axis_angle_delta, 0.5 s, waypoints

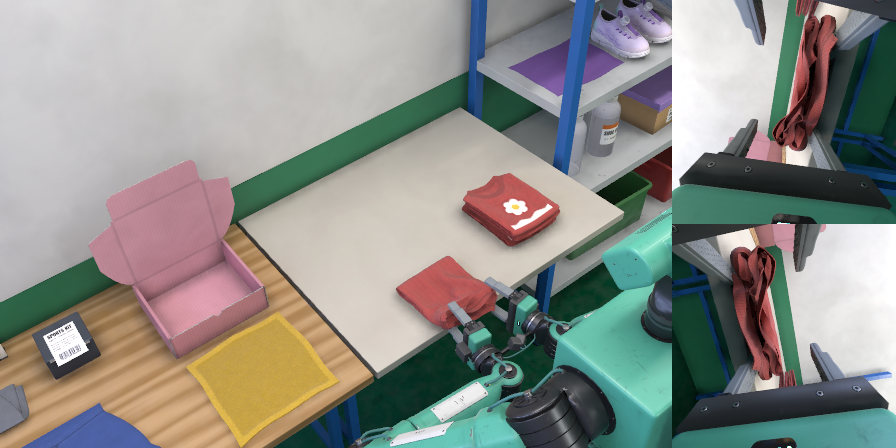R 514 -56 833, 99 14 3, -3 0 100, 75. L 515 60 828, 99 -13 2, 2 0 -100, 75. Base. Camera -333 837 2243, 63 -36 -69, -57 -82 -9

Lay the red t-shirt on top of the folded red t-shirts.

right position: 3.3 0.0 0.7; rotation: 0.00 1.00 0.00 19.0
left position: 3.2 -0.1 0.7; rotation: 0.00 1.00 0.00 18.8
base: 0.0 0.0 0.0
